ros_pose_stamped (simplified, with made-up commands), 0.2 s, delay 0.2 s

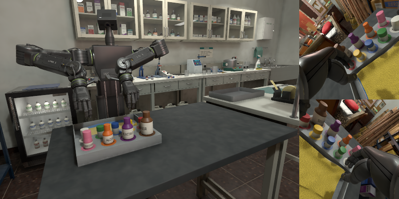R 560 -251 114, 1 0 -100, 100 0 1, 22, tips 13 22 105, 20 57 106, 6 56 105, -8 34 56, -18 32 50. L 569 -70 121, 1 0 -100, -100 0 -1, 22, tips 13 -22 104, 20 -57 105, 5 -57 105, -8 -34 55, -18 -33 50. Base. Camera 1268 -310 327, -87 43 -23, 45 89 -4
right_pose: {position: {x: 0.5603, y: -0.2506, z: 0.1144}, orientation: {x: 0.706, y: 0.708, z: 0.004, w: 0.003}}
right_gripper: {position: 0.0221}
right_thumb: {thumb_x: 0.0128, thumb_y: 0.0218, thumb_z: 0.1045}
right_index: {index_x: 0.0197, index_y: 0.0568, index_z: 0.1056}
right_middle: {middle_x: 0.0055, middle_y: 0.0562, middle_z: 0.1055}
right_ring: {ring_x: -0.0082, ring_y: 0.0341, ring_z: 0.0558}
right_little: {little_x: -0.0176, little_y: 0.0324, little_z: 0.0498}
left_pose: {position: {x: 0.5694, y: -0.0699, z: 0.1212}, orientation: {x: -0.708, y: 0.706, z: -0.005, w: 0.002}}
left_gripper: {position: 0.0217}
left_thumb: {thumb_x: 0.0129, thumb_y: -0.0224, thumb_z: 0.1040}
left_index: {index_x: 0.0197, index_y: -0.0567, index_z: 0.1051}
left_middle: {middle_x: 0.0051, middle_y: -0.0566, middle_z: 0.1054}
left_ring: {ring_x: -0.0084, ring_y: -0.0336, ring_z: 0.0554}
left_little: {little_x: -0.0179, little_y: -0.0328, little_z: 0.0500}
base: {forward: 0.0000, left: 0.0000, turn_left: 0.000}

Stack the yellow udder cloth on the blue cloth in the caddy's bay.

right_pose: {position: {x: 0.5579, y: -0.2512, z: 0.1199}, orientation: {x: 0.706, y: 0.708, z: 0.004, w: 0.003}}
right_gripper: {position: 0.0406}
right_thumb: {thumb_x: 0.0128, thumb_y: 0.0108, thumb_z: 0.1045}
right_index: {index_x: 0.0197, index_y: 0.0679, index_z: 0.1056}
right_middle: {middle_x: 0.0055, middle_y: 0.0684, middle_z: 0.1055}
right_ring: {ring_x: -0.0082, ring_y: 0.0339, ring_z: 0.0552}
right_little: {little_x: -0.0172, little_y: 0.0325, little_z: 0.0494}
left_pose: {position: {x: 0.5668, y: -0.0689, z: 0.1268}, orientation: {x: -0.708, y: 0.706, z: -0.004, w: 0.001}}
left_gripper: {position: 0.0427}
left_thumb: {thumb_x: 0.0128, thumb_y: -0.0091, thumb_z: 0.1040}
left_index: {index_x: 0.0197, index_y: -0.0689, index_z: 0.1051}
left_middle: {middle_x: 0.0051, middle_y: -0.0688, middle_z: 0.1054}
left_ring: {ring_x: -0.0084, ring_y: -0.0335, ring_z: 0.0554}
left_little: {little_x: -0.0176, little_y: -0.0332, little_z: 0.0501}
base: {forward: 0.0000, left: -0.0003, turn_left: 0.000}
